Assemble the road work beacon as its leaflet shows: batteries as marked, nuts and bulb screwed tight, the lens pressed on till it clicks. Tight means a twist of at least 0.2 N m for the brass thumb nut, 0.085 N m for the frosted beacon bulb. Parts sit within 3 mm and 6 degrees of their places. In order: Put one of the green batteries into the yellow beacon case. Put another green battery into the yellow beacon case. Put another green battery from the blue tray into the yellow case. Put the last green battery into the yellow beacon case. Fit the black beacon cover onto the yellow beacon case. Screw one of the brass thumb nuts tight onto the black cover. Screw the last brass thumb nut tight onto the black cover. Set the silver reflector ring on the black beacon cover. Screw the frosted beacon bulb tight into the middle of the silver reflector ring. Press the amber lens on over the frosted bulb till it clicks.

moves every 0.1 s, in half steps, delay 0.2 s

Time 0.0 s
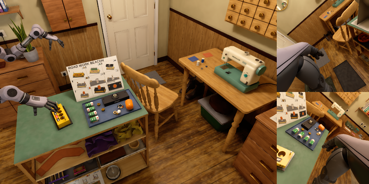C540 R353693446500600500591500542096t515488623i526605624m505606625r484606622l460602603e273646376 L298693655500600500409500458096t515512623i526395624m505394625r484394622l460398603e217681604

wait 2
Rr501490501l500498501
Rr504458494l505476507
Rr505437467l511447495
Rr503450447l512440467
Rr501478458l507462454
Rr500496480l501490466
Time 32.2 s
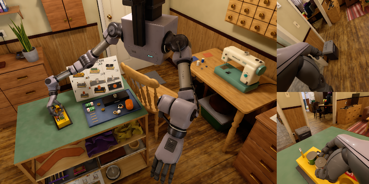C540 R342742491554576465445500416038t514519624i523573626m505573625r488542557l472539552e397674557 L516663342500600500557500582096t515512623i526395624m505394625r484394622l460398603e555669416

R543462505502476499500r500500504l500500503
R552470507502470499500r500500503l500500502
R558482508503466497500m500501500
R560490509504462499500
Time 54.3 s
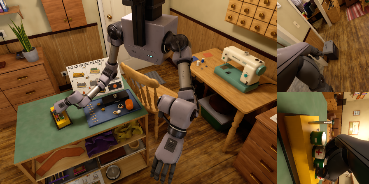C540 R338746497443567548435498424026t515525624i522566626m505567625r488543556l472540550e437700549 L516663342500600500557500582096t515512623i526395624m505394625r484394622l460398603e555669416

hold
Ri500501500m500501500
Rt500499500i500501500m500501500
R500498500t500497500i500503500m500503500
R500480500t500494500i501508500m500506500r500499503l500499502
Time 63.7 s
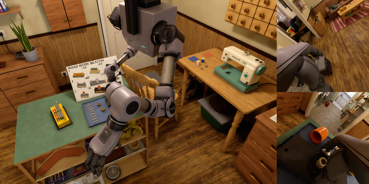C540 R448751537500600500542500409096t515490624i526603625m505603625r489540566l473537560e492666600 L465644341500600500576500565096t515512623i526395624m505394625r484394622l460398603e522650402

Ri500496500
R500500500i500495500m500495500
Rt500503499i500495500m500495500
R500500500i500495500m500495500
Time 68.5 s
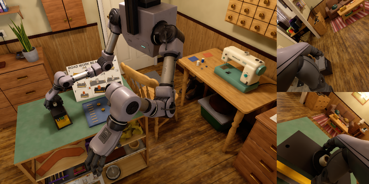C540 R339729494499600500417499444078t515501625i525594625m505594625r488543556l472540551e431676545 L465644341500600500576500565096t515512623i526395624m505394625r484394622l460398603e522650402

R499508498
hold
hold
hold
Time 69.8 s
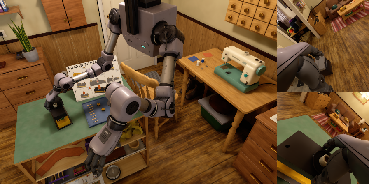C540 R339732494499600502417500444078t515501625i525594625m505594625r488543556l472540551e430676544 L465644341500600500576500565096t515512623i526395624m505394625r484394622l460398603e522650402

R500524500
R500526500
R500526500
R500526500
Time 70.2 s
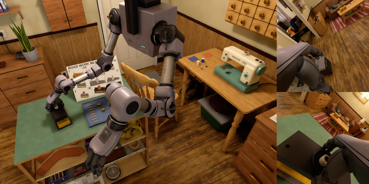C540 R339737494499600502417500444078t515501625i525594625m505594625r488543556l472540551e430676543 L465644341500600500576500565096t515512623i526395624m505394625r484394622l460398603e522650402

R500522500
R500514500
hold
hold
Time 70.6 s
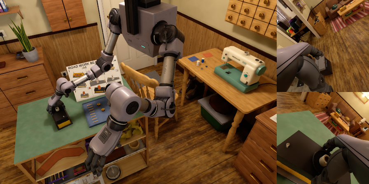C540 R339743494499600502417500444078t515501625i525594625m505594625r488543556l472540551e430675541 L465644341500600500576500565096t515512623i526395624m505394625r484394622l460398603e522650402

hold
R500500500t501515501i499492501m500492500
Rt500501500i500499500m500499500
Rt500499500i500501500m500501500
hold
Rt500500501i500501500m500501500
R500496500t500501500
R502474499500498500500t500498500i500504500m500504500
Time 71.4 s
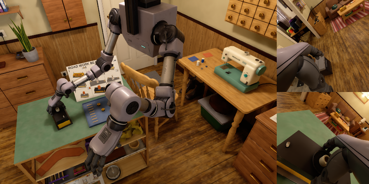C540 R339743494499600502417500444082t515498624i525596625m505596625r488543556l472540551e430675541 L465644341500600500576500565096t515512623i526395624m505394625r484394622l460398603e522650402

R506452500500496500500i500503500m500503500r500499502l500499502
R519446503500490500500t500496500i500503500m500503500r500498505l500499504
R535454507499482498500t501500500i500498500m500498500r500497510l501498508
R550466510499474498500t501505501i500496501
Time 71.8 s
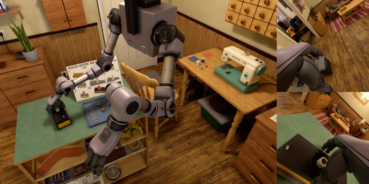C540 R340736494499600502418500443088t514496624i525599625m505599625r488542557l472539552e432677545 L465644341500600500576500565096t515512623i526395624m505394625r484394622l460398603e522650402

R559474511500470500500t500501500i500498500m500499500
R570482513499466498500t500502500i500496500m500497500
R574488514499462498500t500502500i500498500m500498500
R571494512499462498500t500513501i500494501m500493500r500501498l500500498
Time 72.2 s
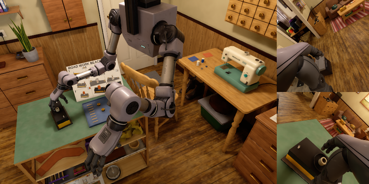C540 R350729496498600501430500429084t515498625i525596625m505597625r489540566l473538559e439680554 L465644341500600500576500565096t515512623i526395624m505394625r484394622l460398603e522650402

R573498512499464498500t500500499i500498500m500498500r500501500l500500501
R573502512499464498500t500501499i500496500m500496500r500500501l500500501
R571506512499464498500t500500499m500495500l500500501
R571508512499462498500t500504500i500496500
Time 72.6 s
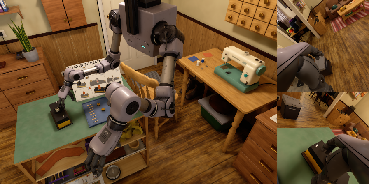C540 R366728498498600501451500413073t515503625i525591626m505592625r489541565l473537559e446681563 L465644341500600500576500565096t515512623i526395624m505394625r484394622l460398603e522650402

R571510512499462498500t500505500i500496500m500495500
R572514514499464496500t500505500i500496500m500495500
R574516514499464496500t500504500i500496500m500495500
R574518514499462498500t500504500i500496500m500495500
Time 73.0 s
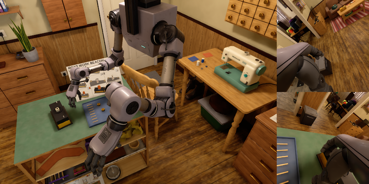C540 R380729501498600500476500403065t515507624i524587626m505586625r489540566l473538560e453682570 L465644341500600500576500565096t515512623i526395624m505394625r484394622l460398603e522650402

R571520512499464498500t500504500i500496500m500495500
R571524510499464498500t500504500i500496500m500495500
R573528512499462498500t500504500i500495500m500495500
R575532511499462498500t500504500i500495500m500495500
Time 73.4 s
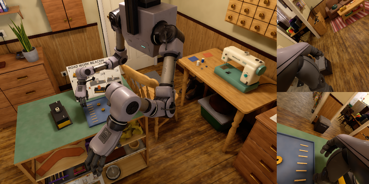C540 R396733504499600500501500400054t515511624i524582626m505580625r489540566l473538560e460681574 L465644341500600500576500565096t515512623i526395624m505394625r484394622l460398603e522650402

R576536513501462498500t500504500i500495500
R578544513501462498500t500504500i500496500
R571546512499464498500t500504500
R546530509500476500500t500506499i500496499m500496499r500500499
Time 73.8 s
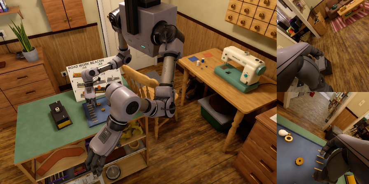C540 R411740506500600500529500404044t515516624i523576626m505574625r489540566l473538560e468682573 L465644341500600500576500565096t515512623i526395624m505394625r484394622l460398603e522650402

R516510504t499500500i500499500m500499500r500500499
Rt499500500r500500499
Rt500499500m500502500r500500501
R500502500m500501500r500500501
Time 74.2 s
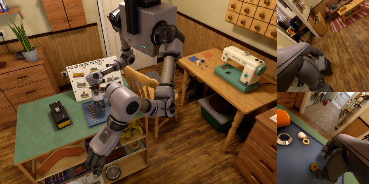C540 R419745508499600500542500409038t515520624i523573625m505572625r489540565l473538560e472682572 L465644341500600500576500565096t515512623i526395624m505394625r484394622l460398603e522650402

R498518499
R498536499499500498500
R498544501
R500540500
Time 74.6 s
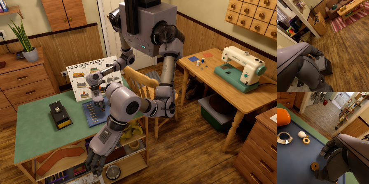C540 R419749507500600500542500409039t515520624i523574626m505574625r489540566l473538560e471682571 L465644341500600500576500565096t515512623i526395624m505394625r484394622l460398603e522650402

R500532500
R500522500500502500500t500501500i500497499m500499500
R500512500t500504500i499494499m500495500
R500504500500502500500i500495500
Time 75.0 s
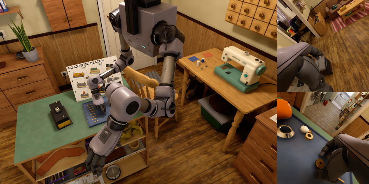C540 R419756507501600500541500409038t515520624i523573625m505574625r489540566l473538560e469683569 L465644341500600500576500565096t515512623i526395624m505394625r484394622l460398603e522650402

Rt500504500i500497500m500495500
Rt500503500i500497500m500495500
Rt500503500i500496500m500495500
Rt500503500m500495500
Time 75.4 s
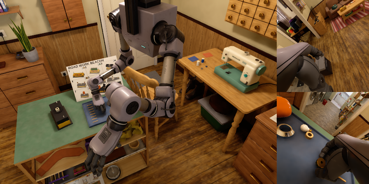C540 R419756507501600500541499409028t515524624i522568625m505567625r489540566l473538560e470683569 L465644341500600500576500565096t515512623i526395624m505394625r484394622l460398603e522650402

Rt500503500i500496500m500495500
R500500500500498500500t500503500i500496500m500495500
Rt500501500i500499500m500499500
Rt500506499i500498500m500498499r500500499l500500499
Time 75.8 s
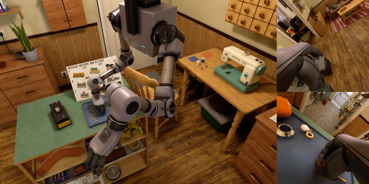C540 R419756507501600500541499409022t515526624i522564625m505562626r489540566l473538560e469683569 L465644341500600500576500565096t515512623i526395624m505394625r484394622l460398603e522650402

Rt501512497i500496498m500496497r500500497l500500497
Rt501515496i500494498m500494497
R500498500t501513496r500500497l500500497
R500484500t501514496i499492498m500493497r500500497l500500498
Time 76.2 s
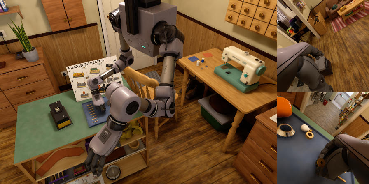C540 R419756507501600500541500409020t515528624i522564625m505562625r489540564l473538557e469683569 L465644341500600500576500565096t515512623i526395624m505394625r484394622l460398603e522650402

R500470500t501513497m500493498r500500497l500500498
R500456500r500500497l500500498
R500446500
R500436500r500501497l500501498
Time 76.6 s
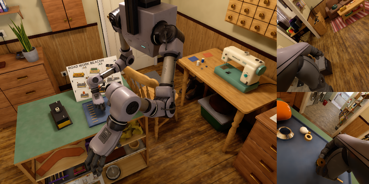C540 R419751507501600500541499409019t515528624i522563625m505561625r489540560l473538555e470682571 L465644341500600500576500565096t515512623i526395624m505394625r484394622l460398603e522650402

R500434500
R500456500
Rt501514496i499493498r500501498l500501498
hold
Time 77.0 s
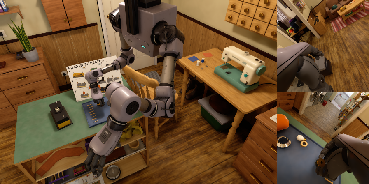C540 R419739507500600500541500409019t515528624i522563625m505561625r488541557l473538553e471682574 L465644341500600500576500565096t515512623i526395624m505394625r484394622l460398603e522650402

R500500500
B500500501
B504496511
B510489528
B518482546
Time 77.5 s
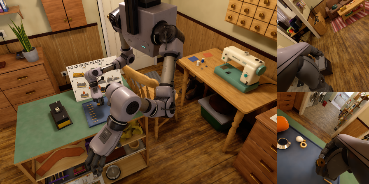C540 R419739507501600500542499409019t515528624i522563625m505561625r488542556l472539551e470682573 L466644341500600500576500566096t515512623i526395624m505394625r484394622l460398603e522650402

B523477557
B525476563
B523477560
B518482548
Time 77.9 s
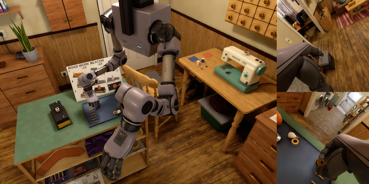C540 R409738494501600500556500417019t515528624i522563625m505561625r488542556l472539551e450682567 L481644337500600500565500576096t515512623i526395624m505394625r484394622l460398603e528650406

B511488531
hold
hold
hold
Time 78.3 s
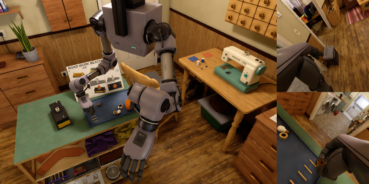C540 R404738484501600500564500423019t515528624i522563625m505561625r488542556l472539551e437682562 L492644336500600500557500582096t515512623i526395624m505394625r484394622l460398603e531650410

hold
hold
hold
R459492517500494500500
R416486534500488500500
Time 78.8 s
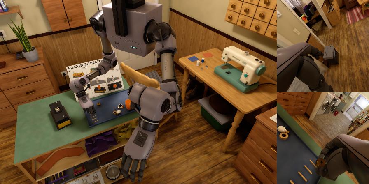C540 R405739485501600500563499423019t515528624i522563625m505561625r488542556l472539551e438682562 L492644336500600500557500582096t515512623i526395624m505394625r484394622l460398603e531650409

R388480546501486502500
R394482544500486500500
R398482543500486500500
R394482544500486500500
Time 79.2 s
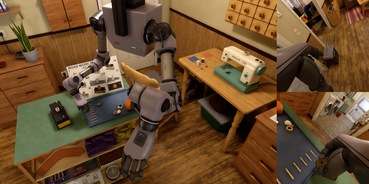C540 R388736492500600500569500428019t515528624i522563625m505561625r488542556l472539551e414676571 L492644336500600500557500582096t515512623i526395624m505394625r484394622l460398603e531650409

R397482541498486501500
R397484541498486501500
R397484541500486500500
R396482544502486501500
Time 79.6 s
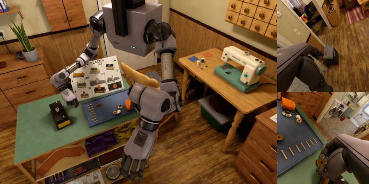C540 R367732500500600499576499436019t515528624i522563625m505561625r488542556l472539551e394665574 L492644336500600500557500582096t515512623i526395624m505394625r484394622l460398603e531650409

R396482544501486502500
R398484543500486500500
R410492536500488500500
R423500530501488502500
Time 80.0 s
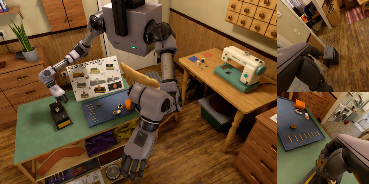C540 R345729510500600499583500444019t515528624i522563625m505561625r488542556l472539551e382659567 L492644336500600500557500582096t515512623i526395624m505394625r484394622l460398603e531650409

R446516522
R464524514502494501500
R485520506
R496508501
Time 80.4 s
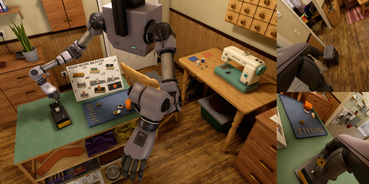C540 R330730515500600499586499449019t515528624i522563625m505561625r488542556l472539551e376657555 L492644336500600500557500582096t515512623i526395624m505394625r484394622l460398603e531650409

hold
hold
R499502498500500500500
R500504500499500498500
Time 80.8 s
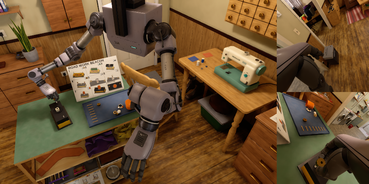C540 R329731516500600500587500450019t515528624i522563625m505561625r488542556l472539551e376657554 L492644336500600500557500582096t515512623i526395624m505394625r484394622l460398603e531650409

R500506500
R500508500
R500510500
R500510500498500501500
